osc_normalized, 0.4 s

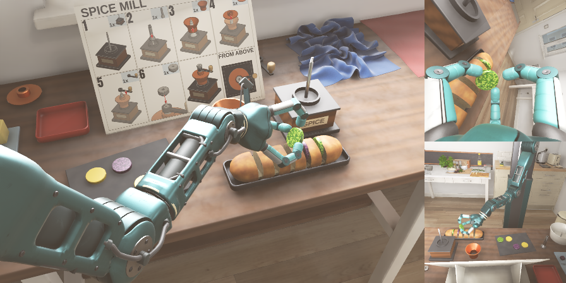R 461 -447 101, 6 -92 -38, -85 -25 46, 42, tips 0 -33 137, 20 12 134, -28 16 137. Base. Camera -111 -169 681, 71 -12 -70, -19 -98 -3

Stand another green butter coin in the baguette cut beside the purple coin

[0.007, 0.002, -0.095, -0.004, -0.013, 0.000, 0.63, 0.000, 0.000, 0.000, 0.000, 0.000, 0.000, 0.000, 0.000, 0.000, 0.000, 0.000, 0.000]
